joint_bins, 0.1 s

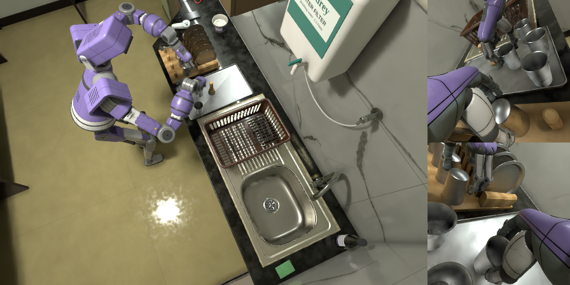R joints 59 35 -34 107 50 -76 2, 521 -118 916, 0 0 -100, 77 64 0, 47, tips 15 14 124, 24 76 125, 6 76 125, -10 41 58. L joints 96 45 -83 105 76 -50 -1, 503 63 933, 2 0 -100, -49 87 -1, 65, tips 15 -7 125, 24 -87 126, 6 -86 126, -10 -41 66. Torso joints 449. Base. Camera 288 -969 2293, 12 33 -94, 92 -39 -2

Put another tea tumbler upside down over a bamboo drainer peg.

131 128 129 130 130 124 130 85 128 128 128 128 128 128 128 128 128 128 128 128 131 130 132 131 133 125 128 174 128 128 128 128 128 128 128 128 128 128 128 128 128 128 128 128
